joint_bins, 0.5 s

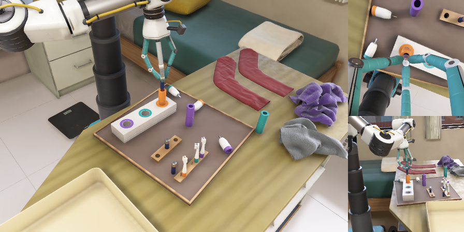R joints 49 34 -69 116 -128 95 -11, 382 -30 158, 12 5 -99, -10 -99 -7, 9, tips 0 -11 198, 10 5 198, -9 5 198. Torso joints 534. Camera 961 -552 690, -52 53 -67, 69 73 4

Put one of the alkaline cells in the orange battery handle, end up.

127 128 127 126 125 126 127 0 128 128 128 128 128 128 128 128 128 128
